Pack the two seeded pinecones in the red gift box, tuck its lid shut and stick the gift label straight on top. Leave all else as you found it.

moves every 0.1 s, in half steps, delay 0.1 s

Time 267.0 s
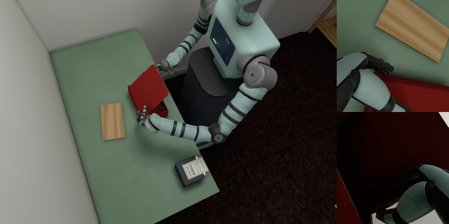C565 R485772425423556469466424444030t512518605i518560605m503561605e568757512 L481776376488542590538418543077t513506605i518416605m504415605e569739335

R502498501502500501500t502497500i500503500m501501500 L504508521499506513500t500491501i500505501m500501500
R501496503506496501500t502495499i500504500m500503500 L504504512498504511500t500498500i500502500
R500494504511490502500m500503500 L503502507499502506500t500494501i500506501m500505500
R500494507520482505500t502496500m500503500 Lt499490501i500507501m500505500
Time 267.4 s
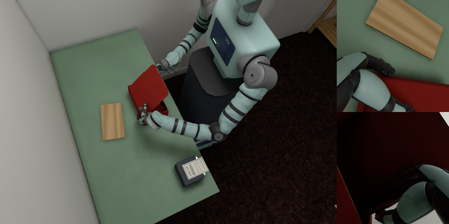C565 R485772426424557469469426440037t513514604i518564605m504563605e566756515 L481777379488542590545421543071t514502605i518419606m504416605e571741336

R499492509528476508500t501498500 Lt499492501i500505501
R498492511528476508500 Lt498497500i500501500
R500492512525478506500 Lt498501499i500498499m500501500
R505490510517484503500t499501500 Lt498504499i500496499m500499500
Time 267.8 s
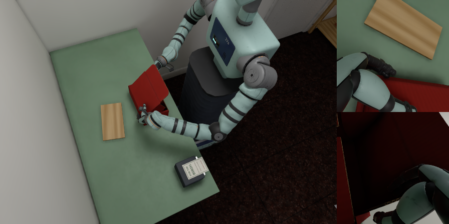C565 R485771428426559468485439422040t514512604i518564605m504565605e549748527 L481778380488542590545421543063t515497606i518423606m504419605e571742336

R513486510509492501500 Lt498505499i500496499
R528476512 Lt498508499i500495499m500498500
R540466520502498501500i500501500m500501500 Lt498507498i500496499m500498500
R533466523 Lt498506499i500497500
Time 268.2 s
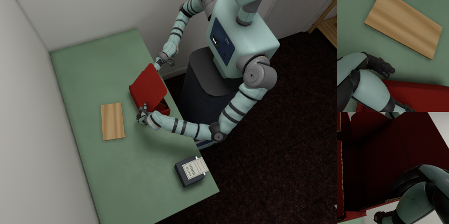C565 R490766431427560468489443419039t513513604i518565605m504565605e547742534 L481778380488542590545422543074t514504605i518418605m504417605e571742336

R515482514 Lt498504499
L502498501
hold
Lt499500500
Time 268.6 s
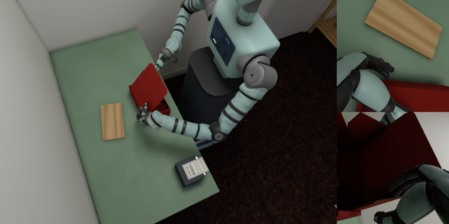C565 R492765433427560468489443419040t513513604i518565605m504566605e547741536 L481778380488542590545422543079t513508604i518416605m504416605e571742336

Lt499499500
Lt499498500
R510488511 Lt499498500
R518476528 Lt499497501
R514472546497496498500
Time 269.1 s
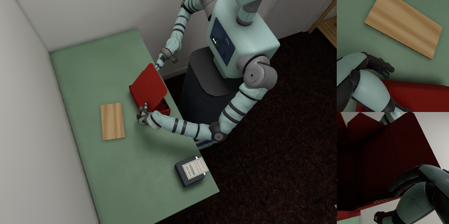C565 R493763435427560468489443419040t513513604i518565605m504566605e549739539 L481778380488542590545422543078t513507604i518416606m504416605e571742336

R498474560491492495500 Lt498497501
R488474549484482488500
R487472525475472483500 Lt498497500
R487472506470466477500
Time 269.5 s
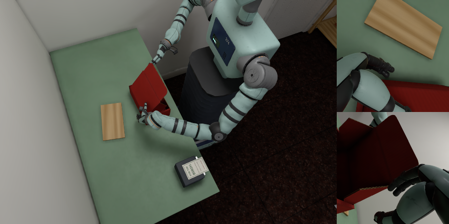C565 R492757445436562454493436423040t513513604i518565605m504566605e554732547 L481778380488542590545422543076t513506605i518416606m504416605e571742336

R490472494467462473500
R490470489465460474500
R491470488465460474500
R491468488465458474500
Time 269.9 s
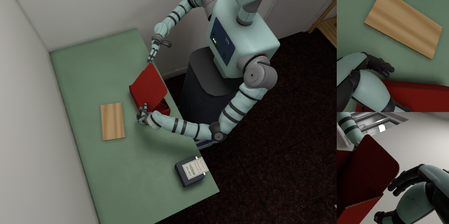C565 R490752443466556425498420441040t513513604i518565605m504566605e551736542 L481778380488542590545421543075t513505604i518416606m504416605e571742337

R491468488463458472500
R492472486466460472500
R494474487469462474500
R496478488475470480500
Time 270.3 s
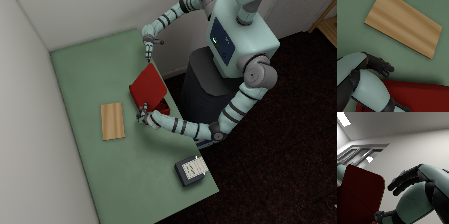C565 R489745440502537407495407463040t513513604i518565605m504566605e539740534 L481778380488542590545422543075t513505604i518416606m504416605e571742336

R498486492482480487500
R501490494490490494500
R502494497497496498500
hold
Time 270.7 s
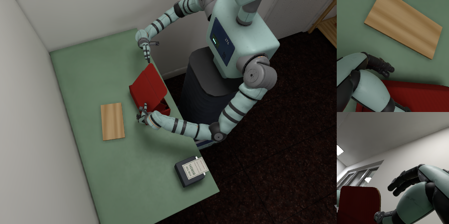C565 R489742438518525405491404473040t513513604i518565605m504566605e535741530 L481778380488542590545421543075t513504604i518416606m504416605e571742336

Lt497500500
hold
hold
hold
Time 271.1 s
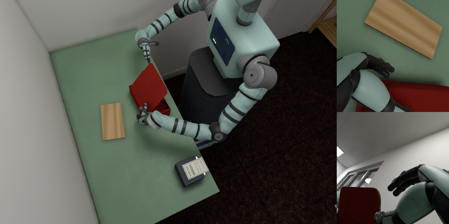C565 R489742438518525405491404473040t513513604i518565605m504566605e535741530 L481778380488542590545422543076t512505604i518416606m504416605e571742336

R503498499
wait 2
Lt499500500
hold
R502496492
R504496482503498499500t500501500i500499500m500499500
R505496465503494502500t500505500i500495500m500495500
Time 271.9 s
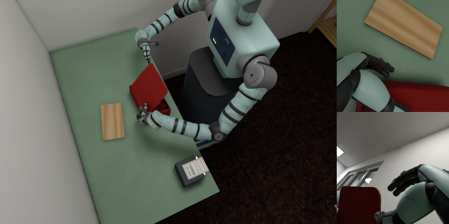C565 R489742437518525405491404473040t513513604i518565605m504566605e534741529 L481778380488542590545422543076t512505604i518416606m504416605e571742336

R507496455501492506500
R507500455498492515500t500501500i500499500m499500500
R509504463495490527500t500507500i500496500m500499500e477512460
R510506476491490537500t499501500i500499500m500499500 Lt500500501
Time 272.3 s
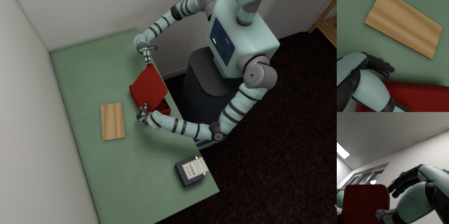C565 R490743428522527406501404473033t513517604i518562605m503563605e529743522 L481778380488542590545422543076t512505604i518416606m504416605e571742336

R511506490487492544500t500505499i500496499m500497499
R513510498484494549500t500498500i500501500m500499500
R512512503483496551500
R511514505482496552500 Lt501500500
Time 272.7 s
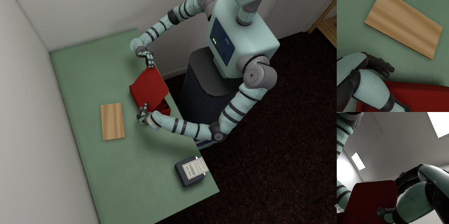C565 R492745426518523404535407484028t513520604i518560605m504561605e526743517 L481778380488542590545422543076t512505605i518416606m504416605e571742336

R512518503480496551500
R512522503480498551500i501500500
R511522502480500551500t498503500i500497500m500499500
R510524504477500552500t497508499i500494499m500498500
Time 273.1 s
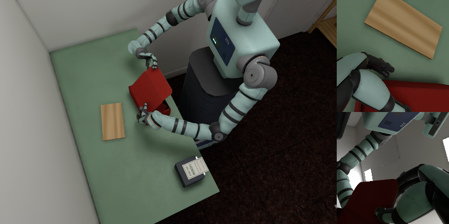C565 R494750427513514402568426498031t516518604i517563605m504561605e523743515 L481778380488542590545422543076t513505605i518416606m504416605e571742336

R510526504477498552500t497512497i500491498m500496499
R508526502477500552500t496510498i501492499
R506526501476500554500t496506499i501495500m500499500
R504526500476500554500t495501500i501497500
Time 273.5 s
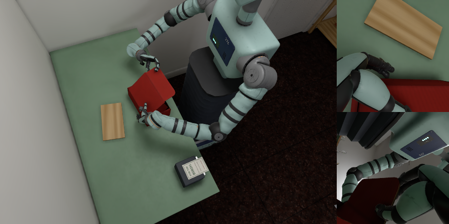C565 R495755427510500401590458509022t518523604i517559605m504557604e521742513 L481778380488542590545422543076t513505605i518416606m504416605e571742336

R503526499477500552500t495499500i501499500m500502501
R501524498477500552500t495499500
R498520496477500552500t495499500i501500500
R493516496477502549500t495499500m500501500
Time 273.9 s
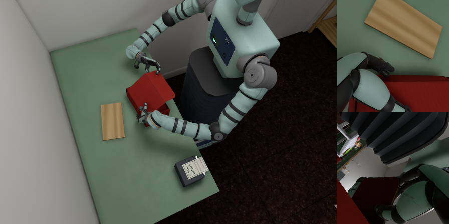C565 R495761427513486402599497514025t518522604i517559605m504559605e518740511 L481778380488542590545422543076t513505605i518416606m504416605e571742336

R495514497480502544500t495498500
R497508498489500526500i501501500m500501500
R498500499497500505500t495495500i501503500m500503500
R503490499507500481500t495494500i501505500m500504500
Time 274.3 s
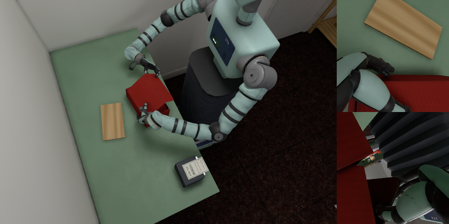C565 R494764427517478404597523512026t518521604i517559605m504560605e516740509 L481778380488542590545422543076t513505605i518416606m504416605e571742336

R506482501517498461500t495493500i501505500m500504500
R508480502520498449500t495494500i501505500
R508478502520498444500t495495500
R505476503521498443500t495497500i501503501e519514500
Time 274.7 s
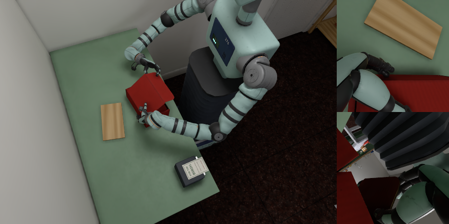C565 R495761427513486402598490514037t515514604i517564605m504564605e518741510 L481778380488542590545422543076t513505605i518416606m504416605e571742336

R506476506521498443500t496498500
R504476517519498446500t497499500
R501478529518500452500t499501500i501499500
R497482543515504460500t501502500i500498500
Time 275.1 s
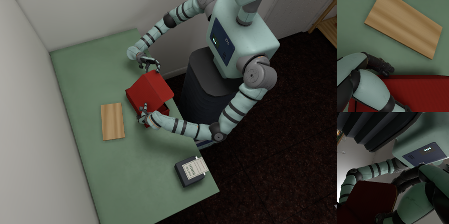C565 R495757429510498401585448510041t510512604i518567606m504564605e523743513 L481778380488542590545422543076t513505605i518416606m504416605e571742336

R493486554514512469500t502502500
R492490551519526477500
R492494544526538485500
R490494539529546492500
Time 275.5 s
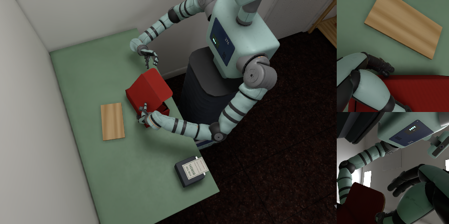C565 R492755440496511401571430489039t512513604i518565606m504564605e533742527 L481778380488542590545422543076t513506605i518416606m504416605e571742336

R491496534529552494500 Lt499499499
R491498530531552496500
R490498527531550496500e567484544
R492496521524540496500
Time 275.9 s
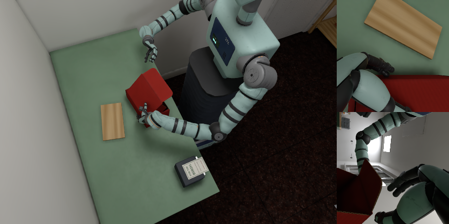C565 R488756448462535415556435448039t512514604i518565606m504564605e549738540 L481778380488542590545422543076t514505604i518416606m504416605e571742336

R494496513515528498500 Lt498499500
R496498507507516500500
hold
Lt498499501
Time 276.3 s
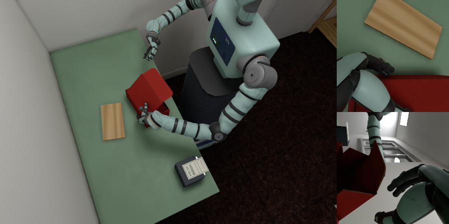C565 R486756451448544427544440433039t512514604i518565606m504564605e553737542 L481778380488542590545422543076t513505604i518416606m504416605e571742336

hold
hold
Rt507504501i500505500m500502501
Rt528517498i501518498m500512502 Lt498499500
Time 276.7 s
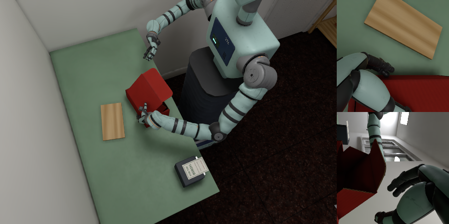C565 R486756451448544427544440433039t512514604i518565606m504565605e553737542 L481778380488542590545422543076t513505605i518416606m504416605e571742336

Rt543535486i503541488m500534500
Rt538551471i504545480m500548490
Rt513556462i503535479m500549479
Rt492543469 Lt497499500
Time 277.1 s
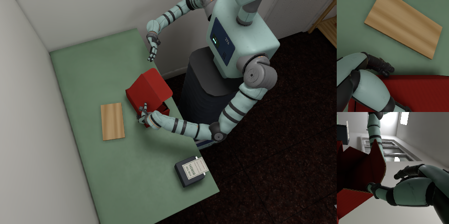C565 R486756451448544427544440433041t560553587i521608593m503605603e553737542 L481778380488542590545421543076t513505605i518416606m504416605e571742336

Rt488524482i501507493
Rt494509492i500503497m500505495
Rt495504498i500502498m500503498
R508496486 L504498498
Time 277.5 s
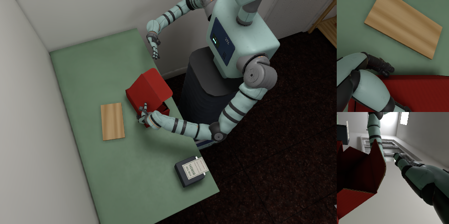C565 R486756451448544427544440433026t551586562i522620582m503628587e553737542 L481778380488542590545421543076t513505605i518416606m504416605e571742336

R516498470502498501500 L505498496499498502500
R527498444502494501500m500500499 L506498494499494502500t497498500
R539496418500492500500m500501498 L510498492500492500500
R545496401500492500500 L511498490500490500500
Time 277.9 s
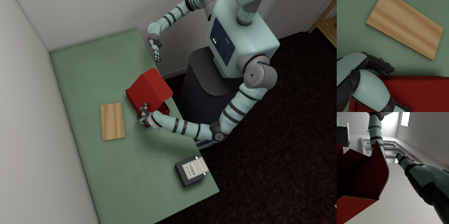C565 R490756442450544426546441434025t547587562i522621581m503629586e550739539 L481778379485542589544422544076t513505605i518416606m504416605e573742336

R549498394502492501500m500501498 L510498487500490500500
R546500399503492499500 L508498491500492500500
R539504409501492498500 L507498493499492502500
R530512429 Lt498500500
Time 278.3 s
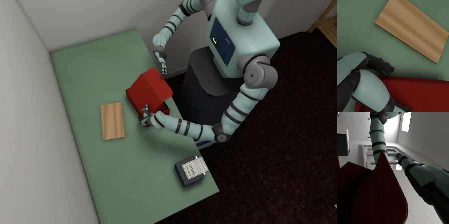C565 R500757419454545423549441436024t547587562i522621581m503627588e541744530 L483778377479543588540422548075t512504605i518416606m504416605e576743335

R522518445e491524457 L504498500500498500500
R513528463e507526462 Lt499500500
R506536478 L503496499501500503500
R502544489m500502497 L502498501
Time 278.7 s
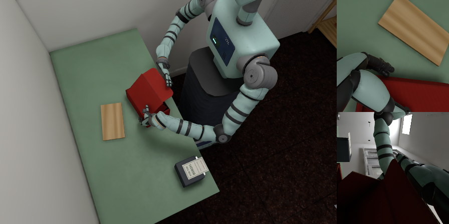C565 R504762408455545423550441437024t547587562i522621581m503627588e542749521 L483778376477542588539422548076t512505605i518416606m504416605e576743335

R499548494 L503498502499502502500
R491550495i501499501 L503498502498502503500
R490550494504500498500
R490548494508500491500i501498503 L502500501500502504500
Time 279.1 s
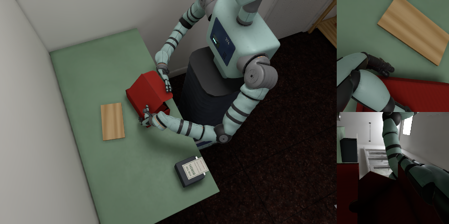C565 R503773407456545422550440437025t547587562i522623579m503626589e546753515 L483778376477543587541423548075t512504605i518416606m504416605e577744335

R491544495512502484500i500497504 L501500503500502504500t500501500
R497536498517502475500i500497504 L502500504500502504500t501501500
R500526500520500468500i500496504 L503500502500502504500
R500516500522500464500m501497503 L503498502500502504500m498502501
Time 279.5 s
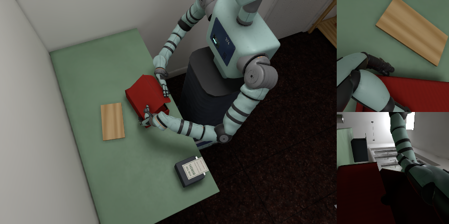C565 R502783406464558427542440432025t547587562i523621582m503630585e539751515 L483779377477542588545425548076t512505605i518416606m505415605e578744335

R500508500525502464500i500500499m500499501
R500504500523502470500m500497503 Lm498503501
R500500500516502477500m499499500
R499500502510502487500i500501499m498496503
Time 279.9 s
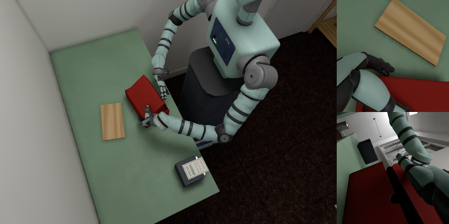C565 R503785407479574436527442423025t547587562i523619582m506630584e525743517 L483779377477542588546426548076t513505605i518416606m504415605e578745335

Rm497498500
Rm496496502 Lm499503500
Rm496497501 L502498504
R498498499m495495503 Lm498504500
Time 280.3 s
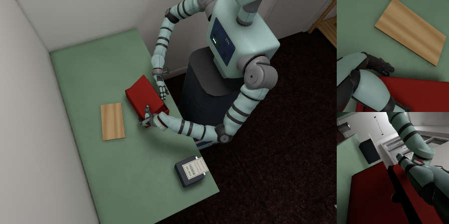C565 R503785407482577438525443422025t547587562i523620581m506631582e523741517 L483779377477542588546426548076t513505605i518416606m504415605e578745335

Rm495497503
Rm494496504
R499500502502500497500m494496505 L503498502500502500500
R501506503505502491500m494496506 L504500505498502503500
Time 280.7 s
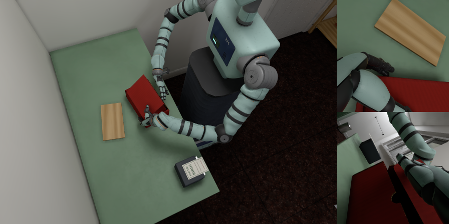C565 R503785407482577439526443422026t547587562i523620581m506631581e523741517 L483779377477542588547426548076t513505605i518416606m503415605e578745335

R504512505507502488500m494495507 L503502507496504510500m499505501
R511518509508502486500m494494508 L505504508498508515500
R516520512511502486500m494493508 L504506509497510520500t498499500
R518520516510502487500m494493508 L502504508494512525500m499504500
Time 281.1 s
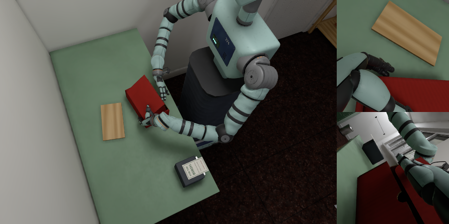C565 R505789408488581442522445419026t547587562i523620581m504631582e520739517 L483779377477542588555432548076t515505605i518416606m503417605e581746337

R519514519506502490500m495494507 L500504507492512528500t497499500
R519506523m495495506 L499502509492514528500m500502500
R515498528502502497500 L498502508493516531500t495499500m500499500
R510488534m498498502 L499504506492516532500t494498500m501497500
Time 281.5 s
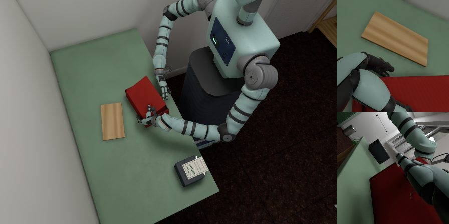C565 R509792412492583445518447417023t547587562i523620581m500626589e522738521 L483780379477542588573447544076t516507604i518416606m502420605e584748338

R500482542m503502498e515484537 L499504506491514534500t492497500m501497500
R487476551503500499500m505504496e514478542 L499504506492514532500t491496500
R475468560506498499500e502464543 L500504504491514530500t491495500
R457462565511498497500 L499504502493510524500t491495500
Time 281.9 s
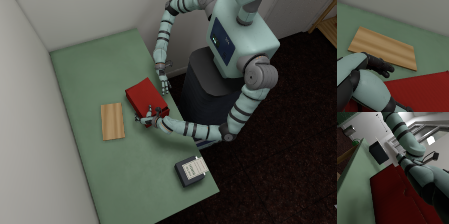C565 R507788423493584447518449416024t547587562i523620581m502627587e523732530 L482781380477542588587469537078t515507604i518416606m503417606e585749339

R440456567518496494500 L500504500496506514500t491495500
R426450570526496492500 L501506498498502508500t492495500
R417446571531496491500 L503506499
R418446569531494491500 L503504499
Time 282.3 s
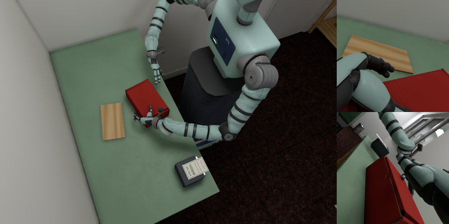C565 R493778439497592460518462410024t547587562i523620581m504628586e513713536 L481782381477542587591478535076t512505604i518416606m503417606e586750340

R426450563529494492500 L503504499t494496501
R445462548520496494500
R465476530515498495500
R484488514 Lt494496500
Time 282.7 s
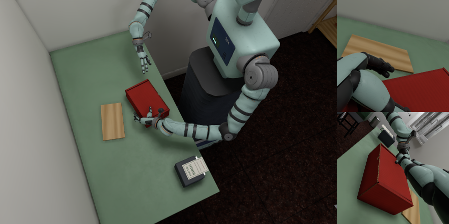C565 R479769452504597478520477405024t547587562i523620581m504628586e508701536 L482783381477542588591478535075t512505605i518416606m503417606e586750340

R496494502
hold
hold
L500496500
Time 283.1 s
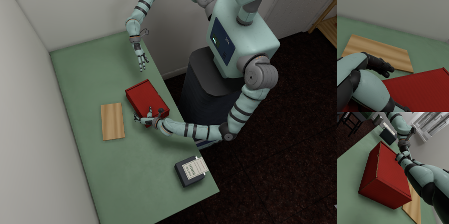C565 R477769453505598480520479404024t547587562i523620581m504628586e508700536 L482783381477542588591478535075t512505605i518416606m503417606e586750340

L501490498
L502478497t495496500
L504466490t498497500
L504452482t503501500
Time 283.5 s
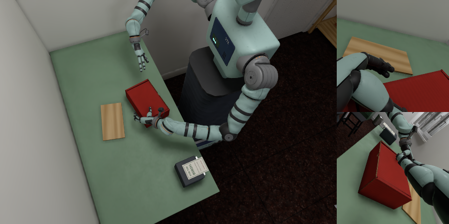C565 R477769453505598480520479404024t547587562i523620581m504628586e508700536 L482779380477543587591478535072t507501605i518416606m503417606e586749338

L506442471t505500500i500502500m500502500
L510434464t505494500i500508500m500508500
L514432462t503489500i500511500m500511500
L513444468t501489500i500510500m500511500
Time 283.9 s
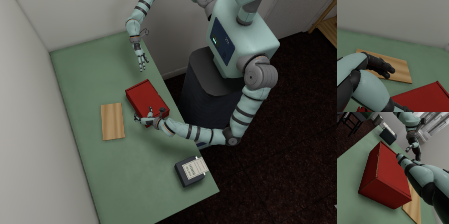C565 R477769453505598480520479404024t547587562i523620581m504628586e508700536 L483765372476543587591478535060t512496605i518424606m503424606e588744330

L510462480t500489500i500510500m500512500
L506480490t500489500i500511500m500512500
Lt500490500i500511500m500513500
L502496501t500491500i500511500m500506500
